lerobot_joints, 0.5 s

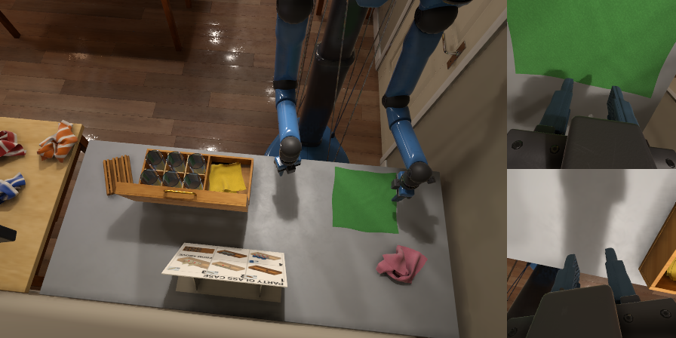R joints -6 -2 109 0 -107 -19, 414 -179 956, -1 0 -100, 42 -91 -1, 35. L joints 10 5 95 0 -100 -101, 461 282 927, 0 0 -100, -100 1 0, 45. Torso joints 825. Base. Camera 965 -260 2255, -39 -4 -92, -9 100 0
{"right_j1.pos": -6.2, "right_j2.pos": -2.2, "right_j3.pos": 108.5, "right_j4.pos": 0.1, "right_j5.pos": -106.8, "right_j6.pos": -18.8, "right_grip.pos": 37, "left_j1.pos": 9.8, "left_j2.pos": 4.7, "left_j3.pos": 95.4, "left_j4.pos": -0.2, "left_j5.pos": -99.9, "left_j6.pos": -100.5, "left_grip.pos": 48, "t1.pos": 825.3, "forward.pos": 0.0, "left.pos": 0.0, "turn_left.pos": 0.0}

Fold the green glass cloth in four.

{"right_j1.pos": -17.3, "right_j2.pos": 1.3, "right_j3.pos": 101.4, "right_j4.pos": 0.0, "right_j5.pos": -102.9, "right_j6.pos": -24.3, "right_grip.pos": 40, "left_j1.pos": 9.4, "left_j2.pos": 4.7, "left_j3.pos": 91.9, "left_j4.pos": -0.2, "left_j5.pos": -96.4, "left_j6.pos": -100.1, "left_grip.pos": 45, "t1.pos": 825.3, "forward.pos": 0.0, "left.pos": 0.1, "turn_left.pos": 0.0}
